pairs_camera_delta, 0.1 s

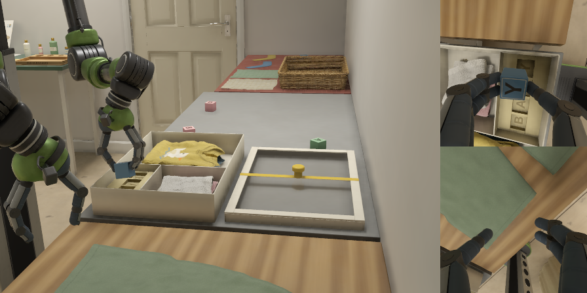R -289 132 872, 3 95 32, -83 20 -52, 65, tips 0 -41 145, 12 40 147, -12 40 147. L -239 44 1273, 16 99 6, -96 14 24, 33, tips 0 25 145, 12 -25 146, -12 -25 146. Base. Camera 560, -3 -95 -32

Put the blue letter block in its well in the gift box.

R: position x=+0 y=+0 z=+0 grip=+1 thumb thumb_x=+0 thumb_y=+0 thumb_z=+0 index index_x=+0 index_y=+0 index_z=+0 middle middle_x=+0 middle_y=+0 middle_z=+0 | L: position x=-14 y=+29 z=-12 rotation rx=+8.3 ry=-2.3 rz=+4.6 grip=-15 thumb thumb_x=+0 thumb_y=-11 thumb_z=-3 index index_x=+0 index_y=+11 index_z=-3 middle middle_x=+0 middle_y=+11 middle_z=-3 | base forward=+0 left=+0 turn_left=+0.0
